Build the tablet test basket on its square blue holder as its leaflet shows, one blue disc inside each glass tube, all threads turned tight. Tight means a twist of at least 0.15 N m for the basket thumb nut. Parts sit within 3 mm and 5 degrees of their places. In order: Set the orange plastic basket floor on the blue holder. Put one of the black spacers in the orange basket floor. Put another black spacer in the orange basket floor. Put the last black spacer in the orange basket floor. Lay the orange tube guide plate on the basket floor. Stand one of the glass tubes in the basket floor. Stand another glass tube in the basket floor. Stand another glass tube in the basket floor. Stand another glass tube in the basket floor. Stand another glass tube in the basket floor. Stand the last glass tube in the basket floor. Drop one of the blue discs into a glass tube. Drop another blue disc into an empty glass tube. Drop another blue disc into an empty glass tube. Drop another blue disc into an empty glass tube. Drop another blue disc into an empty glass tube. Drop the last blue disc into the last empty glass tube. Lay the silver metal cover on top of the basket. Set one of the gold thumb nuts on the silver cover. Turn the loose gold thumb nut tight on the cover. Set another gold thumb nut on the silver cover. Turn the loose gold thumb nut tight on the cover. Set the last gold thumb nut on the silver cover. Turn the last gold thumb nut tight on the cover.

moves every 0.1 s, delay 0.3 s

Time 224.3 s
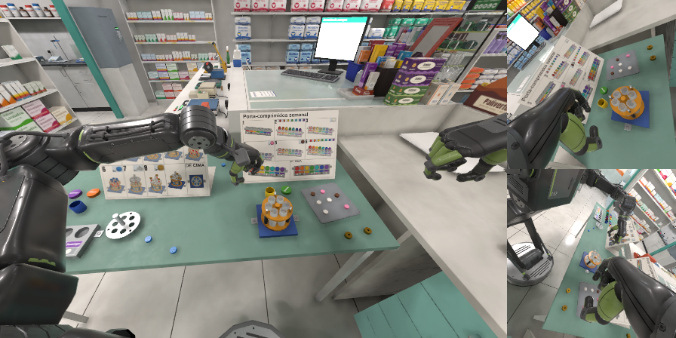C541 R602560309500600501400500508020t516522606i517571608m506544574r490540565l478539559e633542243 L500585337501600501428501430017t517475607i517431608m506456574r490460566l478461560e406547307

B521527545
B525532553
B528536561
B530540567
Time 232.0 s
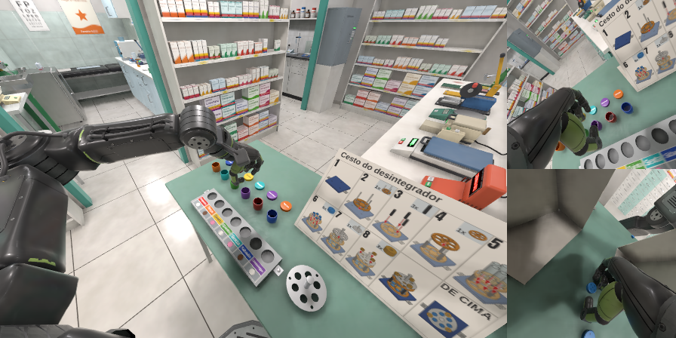C541 R651637275500600501429501430021t516522606i517571608m506544574r490540566l478539560e636563233 L500586337501600501428501430017t517475607i517431608m506456574r490460566l478461560e406547307

Rm500500497r500500497l501500497
Rt501502501i501496501m500500503r500500503l500500502
Rt501503501i501496501r500500503
hold
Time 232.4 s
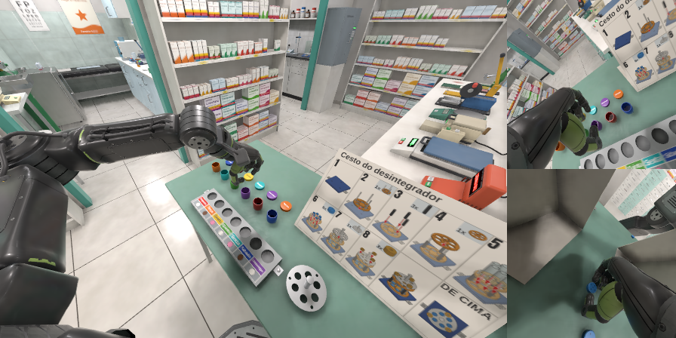C541 R651637274500600501429501430012t517528606i517566607m506544572r490540564l479539557e636563233 L500586337501600501428501430017t517475607i517431608m506456574r490460566l478461560e406547307

Rt500500499i500499499
Rt500502498i500497498m500500497r500500497l500500498
Rl501500497
Rt500504499i500496499m500500497r500500497
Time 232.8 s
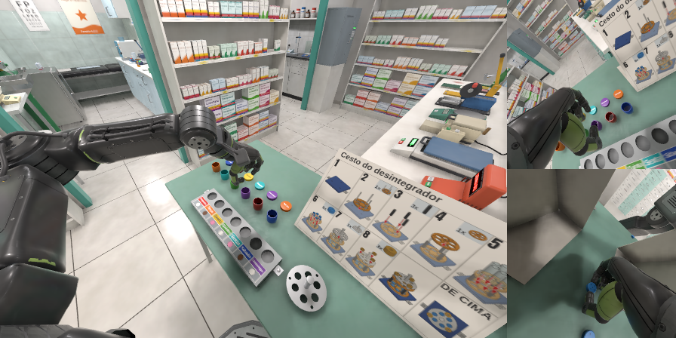C541 R651637274500600501429501430008t518530607i518562608m506544574r490540566l479539559e636563233 L500586337501600501428501430017t517475607i517431608m506456574r490460566l478461560e406547307

Rm500500497r500500497l501501497
Rm500500497
Ri501496498m500500497r500500497l500500498
Rm500500497r500501497l500500498
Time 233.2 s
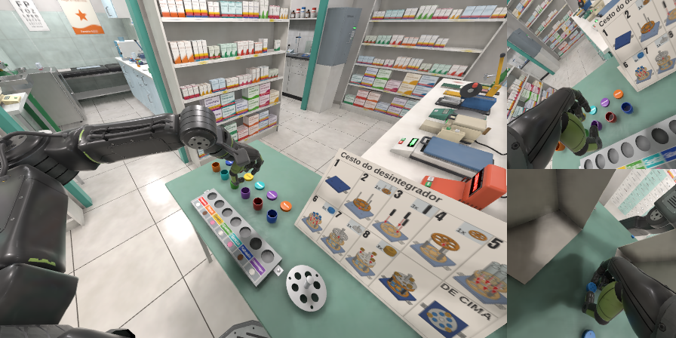C541 R651637274500600501429501430007t517531606i518562608m506544571r490540563l479539557e636563233 L500586337501600501428501430017t517475607i517431608m506456574r490460566l478461560e406547307

R499498499
R498495501500502500500m500500497l500501498
R496491503500505500500
R494489506500509500500m500501498r500501499l500501499
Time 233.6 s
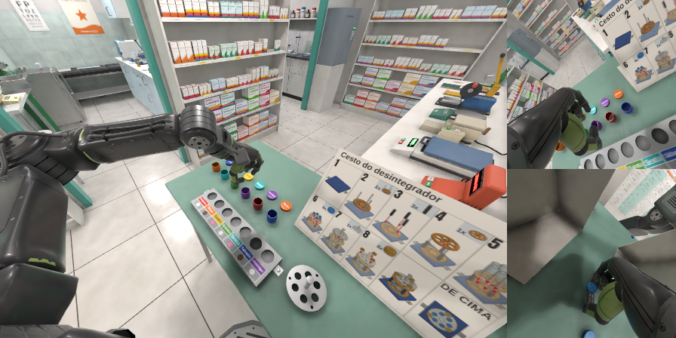C541 R651637274500600501429501430007t517531607i518562608m506544568r490540560l479540554e636563233 L500586337501600501428501430017t517475607i517431608m506456574r490460566l478461560e406547307

R492487511500513500500
R490486515500516500500
R489484517500518500500
R488482518500518500500
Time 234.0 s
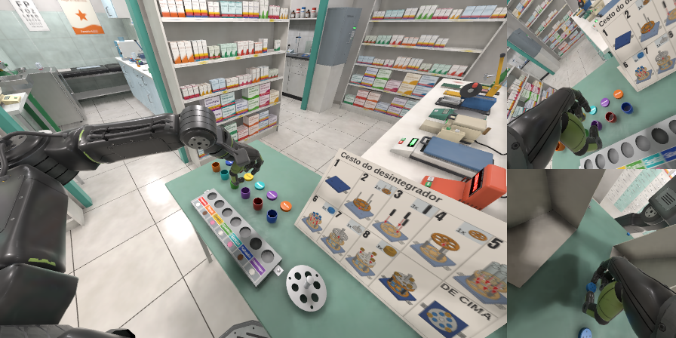C541 R650634276500600501424501435007t517531607i518562608m506544565r490541558l478541552e636562232 L500586337501600501428501430017t517475607i517431608m506456574r490460566l478461560e406547307

R488478520500518500500
R487473522500518500500
R486467524500518500500
R486461525501518500500e501487505
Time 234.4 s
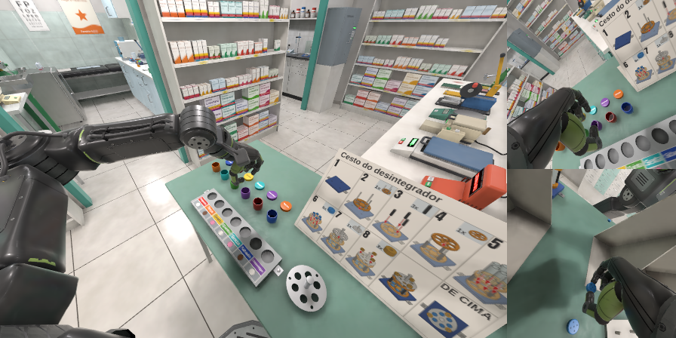C541 R646628283500600501410500456008t517531607i518562608m506545564r490542558l478541552e636561233 L499586337501600500428501430017t517475607i517431608m506456574r490460566l478461560e406547307

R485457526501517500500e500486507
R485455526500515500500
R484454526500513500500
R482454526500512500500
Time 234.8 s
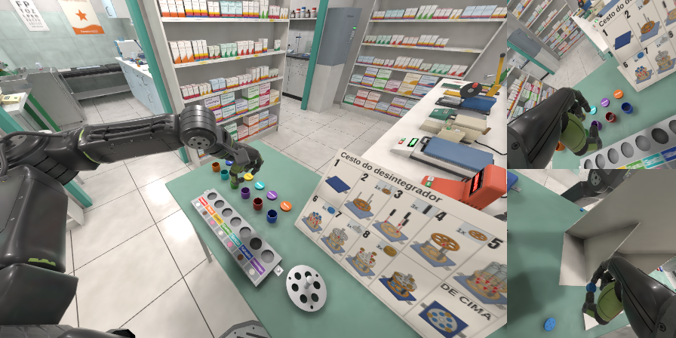C541 R641615294500600501402500482008t517531607i518562608m506545564r490542558l478541552e636558234 L499586337501600500428501430017t517475607i517431608m506456574r490460566l478461560e406547307

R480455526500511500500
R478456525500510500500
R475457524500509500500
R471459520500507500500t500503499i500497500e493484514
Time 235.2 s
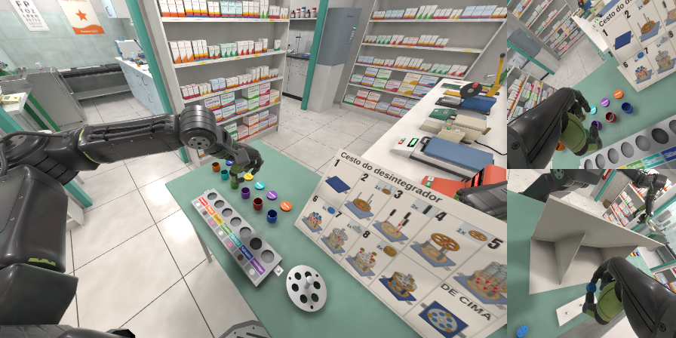C541 R634595305500600501400500502008t517531607i518562608m506545564r490542558l478541552e635553239 L499586337501600501428501430017t517475607i517431608m506456574r490460566l478461560e406547307

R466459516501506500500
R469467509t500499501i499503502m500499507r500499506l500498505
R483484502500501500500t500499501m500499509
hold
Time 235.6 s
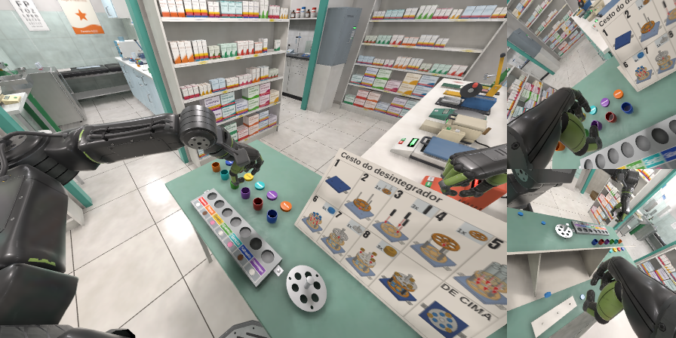C541 R624577316500600500401500516003t517534605i519558606m506545564r490542558l478541552e633547246 L500585337501600500428501430017t517475607i517431608m506456574r490460566l478461560e406547307

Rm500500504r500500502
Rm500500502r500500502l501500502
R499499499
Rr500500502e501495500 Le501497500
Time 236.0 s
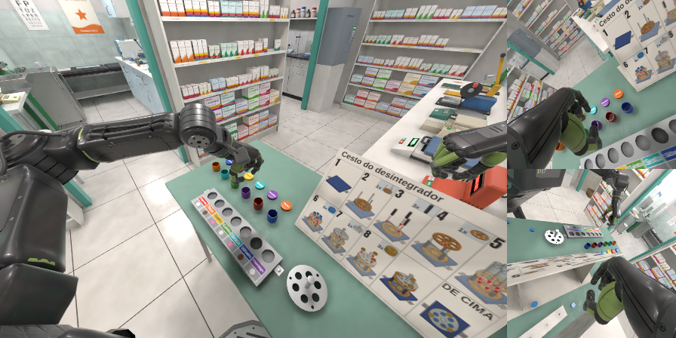C541 R617568318500600501402500519003t517534606i518561608m506543572r490541563l478539557e632544248 L500585337501600501428501430017t517475607i517431608m506456574r490460566l478461560e407547307

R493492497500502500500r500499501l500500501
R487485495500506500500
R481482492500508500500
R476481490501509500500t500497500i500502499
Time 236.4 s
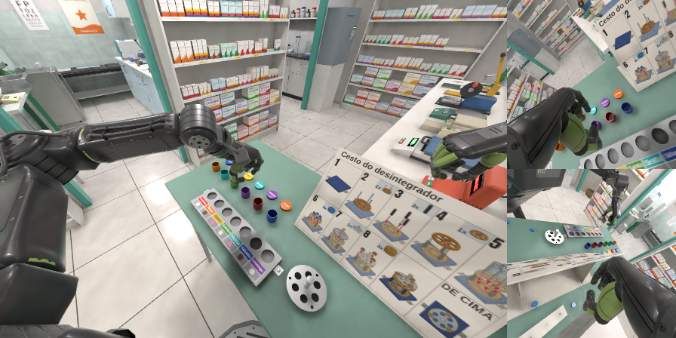C541 R617569318500600500402500519003t517534606i518561608m506543574r490541565l479539559e632544248 L500586337501600500428501430017t517475607i517431608m506456574r490460566l478461560e406547307

R478485491501508500500t500489501i499511500
R483489494500507500500i499510500
R490494497t499492501
Rt499497500
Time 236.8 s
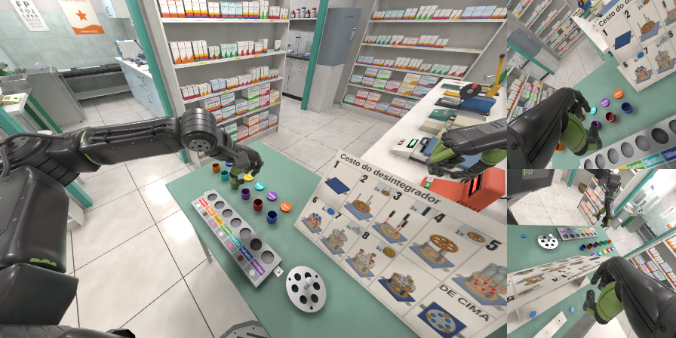C541 R610564316500600501404500529004t517533606i518561608m506543574r490540566l479539559e633543243 L500587337501600500428501430017t517475607i517431608m506456574r490460566l478461560e406548307

R499499499
hold
hold
hold
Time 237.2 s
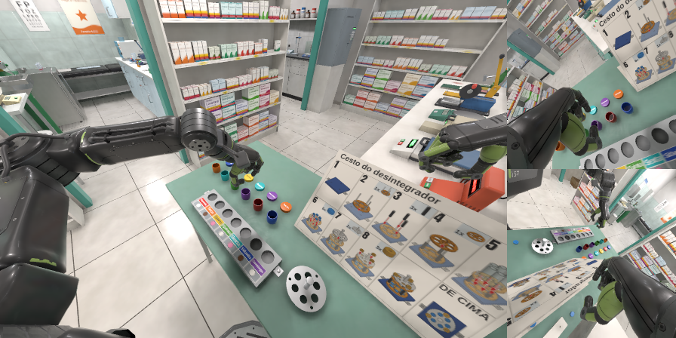C541 R605561314500600501406500535020t517523607i517571608m506543574r490540566l479539559e634543241 L500587337501600501428501430017t517475607i517431608m506456574r490460566l478461560e406548307

B499499501
B494496506
B485491515
B475484525
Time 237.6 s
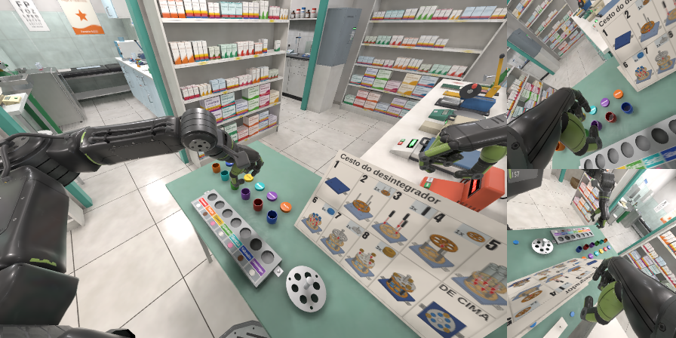C541 R605562314500600501406500535020t516522607i517571608m506543574r490540566l479539559e634543241 L500587337501600501428501430017t517475607i517431608m506456574r490460566l478461560e406548307

B466478533
B458473540
B452469546
B448465551
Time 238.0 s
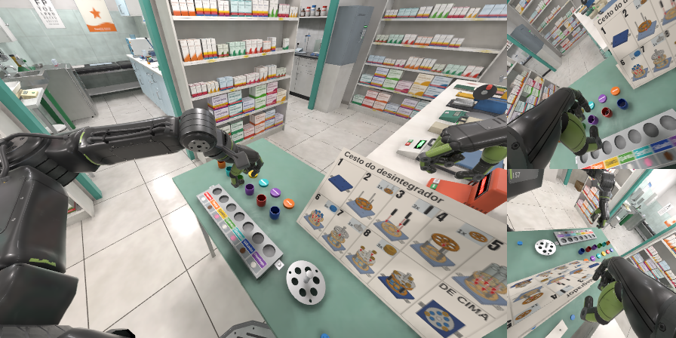C542 R605561313500600500406500535020t516522607i517571608m506543574r490540566l479539559e634543239 L500587336501600500428501430017t517475607i517431608m506456574r490460566l478461560e407548308

B445463554
B444462556
B446463554
B448464552
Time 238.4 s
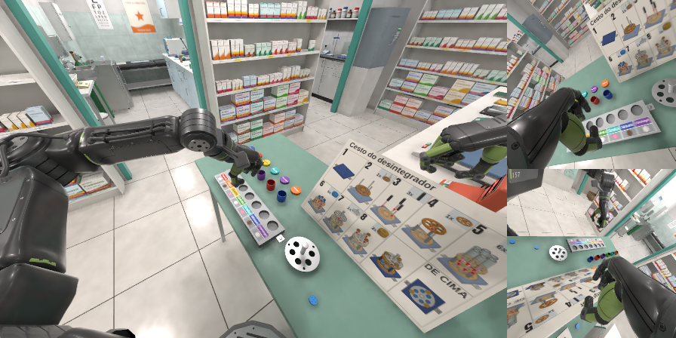C541 R605561314500600501406500535020t516522607i517571608m506543574r490540566l479539559e634543241 L500587337501600501428501430017t517475607i517431608m506456574r490460566l478461560e407548312

B452468548
B457472542
B463476536
B472482527
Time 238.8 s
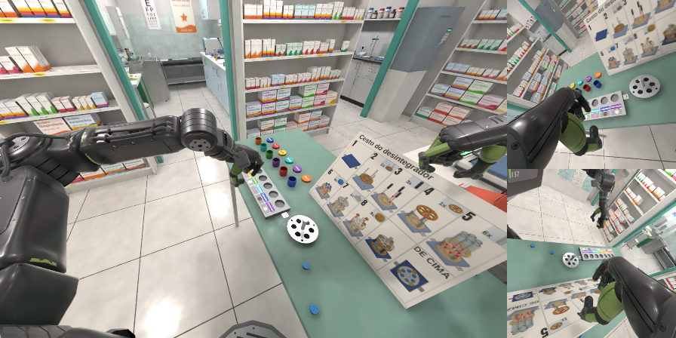C541 R605561315500600501406500535020t516522607i517571608m506543574r490540566l479539559e633543243 L500587337501600501428501430017t517475607i517431608m506456574r490460566l478461560e407548313

B481488519
B491494509
hold
hold
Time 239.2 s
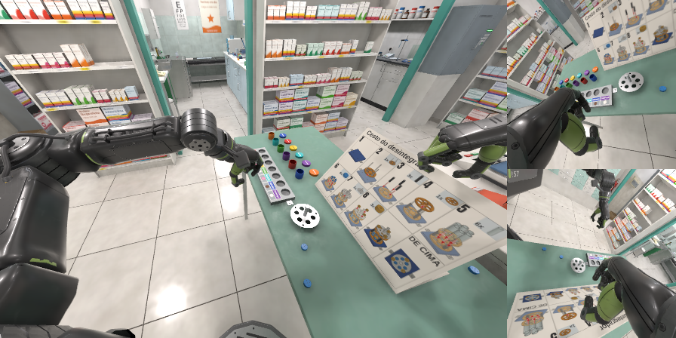C541 R605562315500600501406500535020t516522607i517571608m506543574r490540566l479539559e633543243 L499587338501600501428501430017t517475607i517431608m506456574r490460566l478461560e406548310

hold
hold
hold
hold
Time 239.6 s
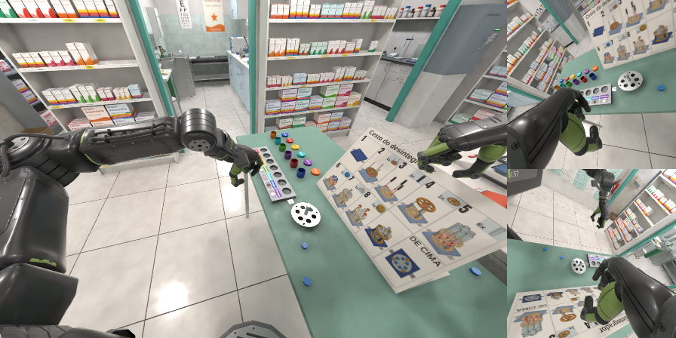C541 R605562315500600501406500535020t516522607i517571608m506543574r490540566l479539559e634543241 L499587337501600500428501430017t517475607i517431608m506456574r490460566l478461560e406548307

hold
hold
hold
R510499501
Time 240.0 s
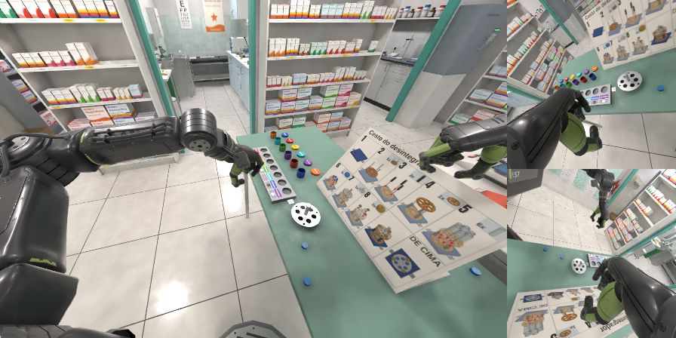C541 R605561314500600501406500535020t516522607i517571608m506543574r490540566l479539559e634543241 L500587337501600501428501430017t517475607i517431608m506456574r490460566l478461560e406548307

R523499502501501500500
R535499503502503499500
R543500505502503499500
R548502506502503499500
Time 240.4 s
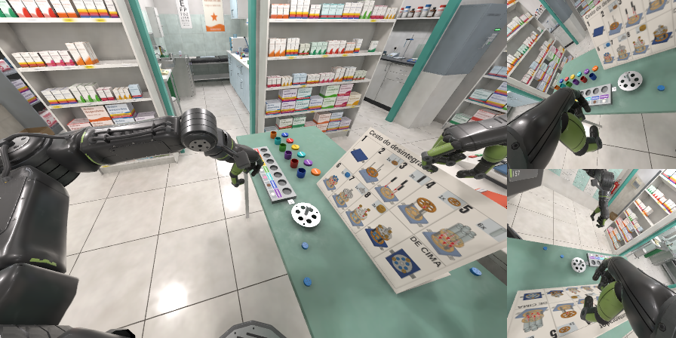C541 R609562315500600501406500535020t516522607i517571608m506543574r490540566l479539559e634543241 L500587337501600500428501430017t517475607i517431608m506456574r490460566l478461560e406548307

R550505506501504499500
R548512506501504498500e494497514
R545520505501503498500e493498515
R538530504501503499500
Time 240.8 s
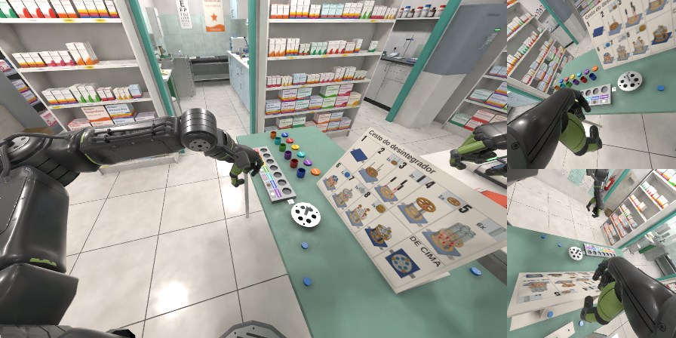C541 R628563318500600504408499540020t516522607i517571608m506543574r490540566l479539559e633543243 L500587337501600501428501430017t517475607i517431608m506456574r490460566l478461560e406548307

R530540503500503499500
R518547501
R507550500499501499500
R497551499499501500500
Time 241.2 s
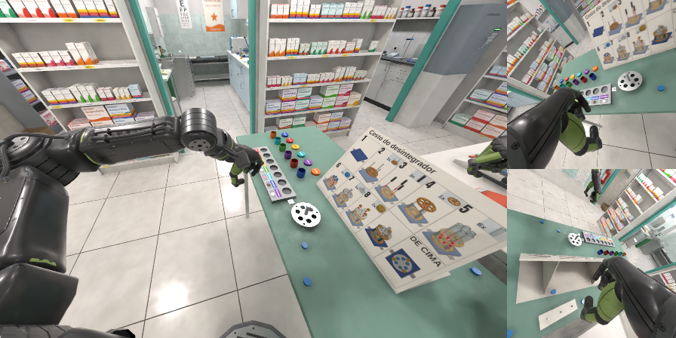C541 R646573320501600505410499544020t516522607i517571608m506543574r490540566l479539559e631543250 L500587337501600501428501430017t517475607i517431608m506456574r490460566l478461560e406548307

R489550498
R484549497499501500500e505517486
R480548496499502501500e505515488
R479545496499502501500e503514489
